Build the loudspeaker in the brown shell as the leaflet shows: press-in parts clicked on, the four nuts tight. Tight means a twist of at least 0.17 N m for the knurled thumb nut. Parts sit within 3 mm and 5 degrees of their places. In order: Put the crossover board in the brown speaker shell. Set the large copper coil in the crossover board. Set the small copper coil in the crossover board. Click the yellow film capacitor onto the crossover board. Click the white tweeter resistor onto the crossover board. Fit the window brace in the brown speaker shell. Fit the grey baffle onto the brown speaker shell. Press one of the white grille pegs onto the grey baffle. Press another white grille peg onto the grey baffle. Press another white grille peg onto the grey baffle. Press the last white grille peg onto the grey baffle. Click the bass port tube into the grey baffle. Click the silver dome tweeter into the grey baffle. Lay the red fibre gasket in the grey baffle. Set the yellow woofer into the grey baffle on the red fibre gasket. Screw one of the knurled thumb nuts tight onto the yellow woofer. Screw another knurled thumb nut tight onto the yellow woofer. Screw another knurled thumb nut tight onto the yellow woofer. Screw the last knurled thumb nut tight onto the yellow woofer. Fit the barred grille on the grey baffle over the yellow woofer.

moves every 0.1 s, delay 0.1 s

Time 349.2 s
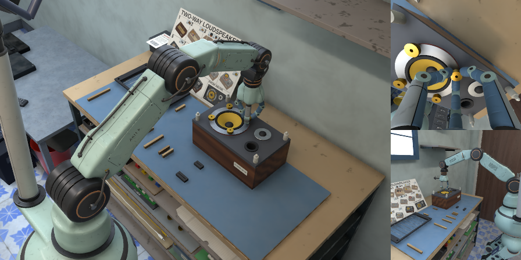C544 R548739514500600500573500432017t500485646i515509646m485508646e488651457

R501499500500560500500
R501499500500559500500
R501498500500559500500
R501498500500555500500t500507497i490495495m509495495
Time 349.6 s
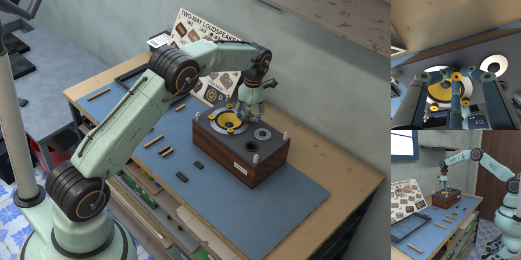C544 R548739514500600500483500401017t500485646i514509646m485508646e488651457

R501498500500535500500t500502499i497498499m503498499
R500499500500513500500t500499500i501500500m499500500
R500499500t500497500i503501500m497501500
Rt500496500i503502500
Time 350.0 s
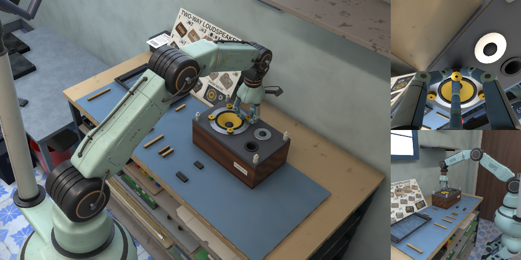C544 R548739514500600501444500417020t500484646i516510647m484509647e488651457

Rm498501500
Rt500498500i501501500m499501500
Rt500498500
hold
Ri501500500
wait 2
R500498500500475499500
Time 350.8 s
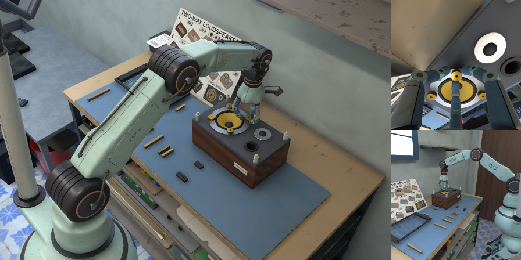C544 R548739514500600501444500417027t500479646i519511647m482510646e488651457

R500496500500450499500m499501500
R499496500500440500500
R499498500500440500500
R500500500500440500500
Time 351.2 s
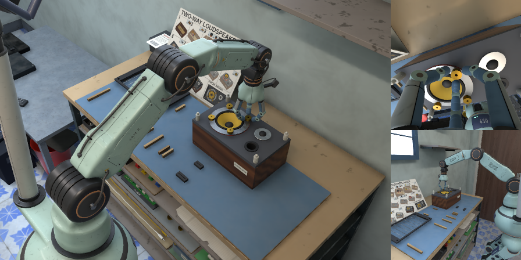C544 R548738514500600500500500400027t500479646i519511647m481511646e488650457

R500500500500439500500
R499500500500441500500
R499500499500440500500
R500500499500440500500
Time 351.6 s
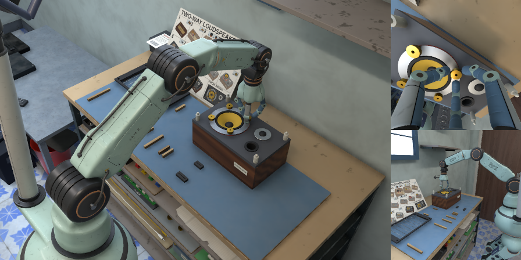C544 R548738514500600500578500437028t500479646i519511647m481511646e488650457

R500500499500439500500
R500500500500440500500
R500500500500441500500
R500501499500439500500
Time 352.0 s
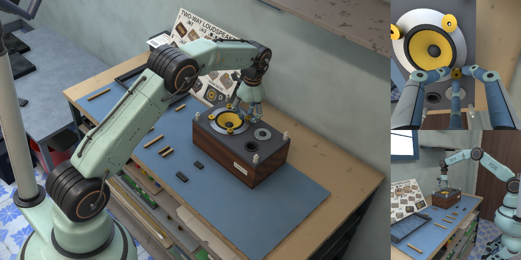C544 R548738514500600500598500521028t500479646i519511647m481511646e488650457

R500500499500439500500
R500500500500439500500
R500500500500440499500
R501500500500440499500
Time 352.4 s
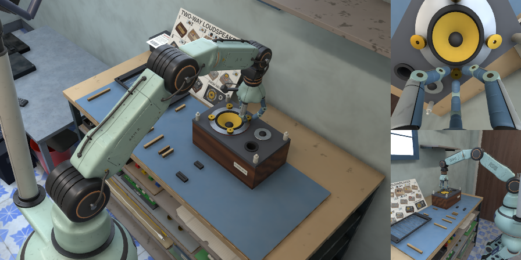C544 R548738514500600500544500590028t500479646i519511647m481511646e488650457

R501500500500439500500
R501500500500440500500
R501500500500439500500
R500500500500440500500
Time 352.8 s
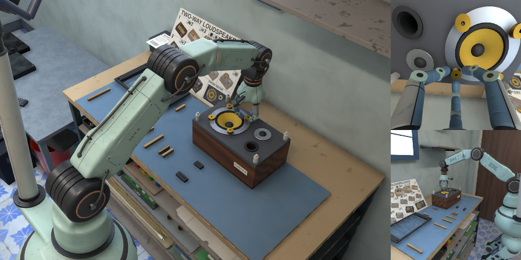C544 R548738514500600500457500590028t500479646i519511647m481511646e488650457

R500502500500440500500
R500502501500440499500
R500502501500440499500t500504500i496497500m504498500
R500502501500440500500
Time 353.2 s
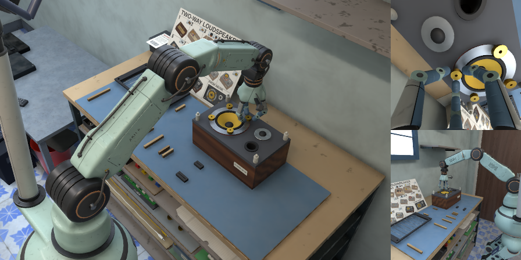C544 R548738514500600500403500523028t500479646i519511647m481511646e488650457

R500502500500444500500t500504500i496497500m504498500
R501501500500465500500t500504500i495498500m504498500
R500499500500488500500t500504501i499500500m499500500
R500500500t500501499i496497497m504498498
